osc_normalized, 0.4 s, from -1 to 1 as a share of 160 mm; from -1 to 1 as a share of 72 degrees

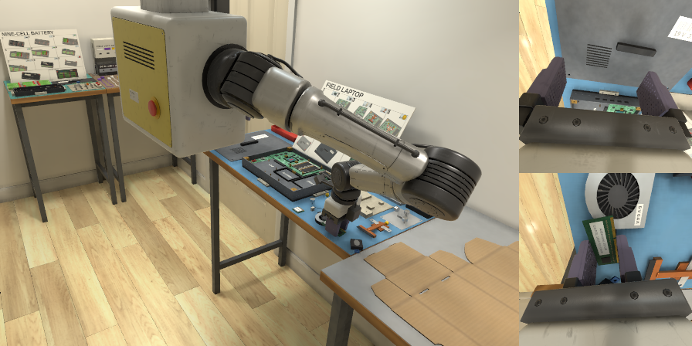R 321 -254 18, 6 16 -99, 99 8 7, 29. L 439 391 124, -1 0 -100, 100 -8 -1, 94. Base. Camera -433 -840 624, 57 70 -44, 79 -62 3

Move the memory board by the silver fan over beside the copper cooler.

[0.285, 0.038, 0.099, -0.072, 0.030, -0.054, 0.48, 0.000, 0.000, 0.000, 0.000, 0.000, 0.000, -1.00, 0.000, 0.000, 0.000]
